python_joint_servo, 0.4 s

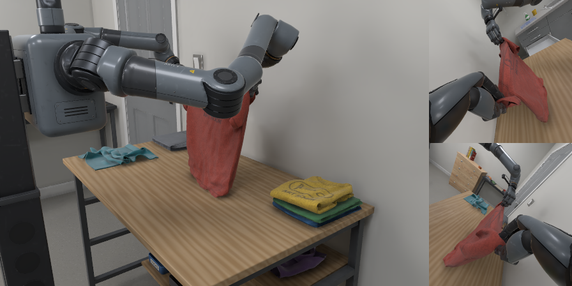R joints 53 56 -25 92 108 -84 -44, 597 -166 1149, 1 16 -99, 8 98 16, 0, tips 18 42 122, 25 59 124, 6 57 124, -13 51 121. L joints 80 84 -78 101 135 -48 -50, 589 213 1098, 6 -16 -98, -36 92 -17, 0, tips 15 -39 123, 24 -52 125, 6 -51 126, -13 -48 121. Torso joints 722. Base. Camera -201 -1061 1335, 56 78 -29, 81 -59 -2
right.servo_j([0.931, 0.975, -0.444, 1.597, 1.885, -1.472, -0.770])
right.gripper.move(0.000)
right.move_thumb(0.018, 0.042, 0.122)
right.move_index(0.025, 0.059, 0.124)
right.move_middle(0.006, 0.057, 0.124)
right.move_ring(-0.013, 0.051, 0.121)
left.servo_j([1.390, 1.458, -1.357, 1.763, 2.356, -0.838, -0.865])
left.gripper.move(0.000)
left.move_thumb(0.015, -0.039, 0.123)
left.move_index(0.024, -0.052, 0.125)
left.move_middle(0.006, -0.051, 0.126)
left.move_ring(-0.013, -0.048, 0.121)
torso.move(0.722)
base.move(0.000, 0.000, 0.000)

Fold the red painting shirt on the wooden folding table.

right.servo_j([0.929, 0.974, -0.445, 1.599, 1.884, -1.471, -0.772])
right.move_thumb(0.023, 0.076, 0.102)
right.move_index(0.023, 0.036, 0.114)
right.move_middle(0.006, 0.044, 0.118)
right.move_ring(-0.013, 0.052, 0.121)
left.servo_j([1.383, 1.458, -1.353, 1.764, 2.352, -0.837, -0.864])
left.move_thumb(0.023, -0.079, 0.101)
left.move_index(0.022, -0.028, 0.112)
left.move_middle(0.006, -0.035, 0.117)
torso.move(0.765)
